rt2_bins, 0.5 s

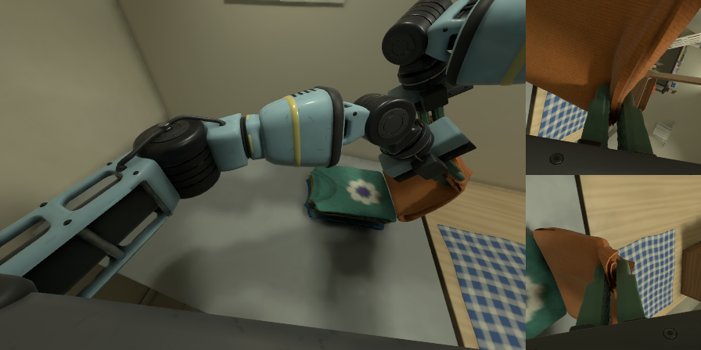R 582 -336 1037, -9 -62 -78, -6 -77 63, 8. L 460 -326 1007, -6 -86 -51, -4 -50 86, 9. Base. Head 6 49. Camera 207 8 1261, 66 7 -75, 10 -99 0

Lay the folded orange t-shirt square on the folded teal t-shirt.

0 129 139 118 128 128 128 239 129 138 117 132 128 128 241 128 128 128 128 128
